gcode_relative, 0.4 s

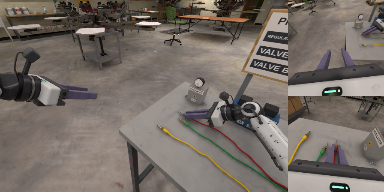R 648 -180 18, 46 68 -57, 83 -56 0, 13. L 536 241 210, 71 -41 -57, -50 -87 0, 45. Base. Camera 157 7 491, 80 6 -60, 7 -100 0

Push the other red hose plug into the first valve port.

T1 G91 G1 X-1.8 Y-16.5 Z42.6 A0.0 B0.0 C-8.8 S0.0
